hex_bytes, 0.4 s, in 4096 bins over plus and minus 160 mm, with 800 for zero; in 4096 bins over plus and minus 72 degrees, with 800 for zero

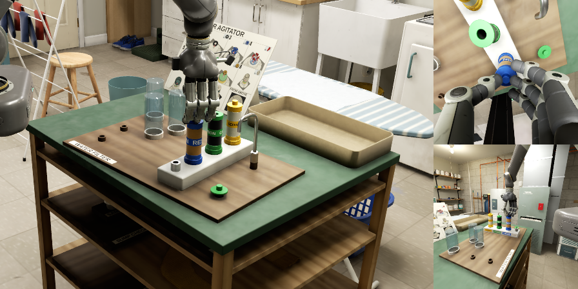R -28 561 1431, 0 100 0, 35 0 -94, 12, tips 0 -18 175, 30 17 178, 0 18 178, -30 17 178. Base. Camera 754, 2 41 91, 100 -5 0

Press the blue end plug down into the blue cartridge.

7FF8047FC800800800DFF8007D280880081B7FF8008168048008157FE800800800
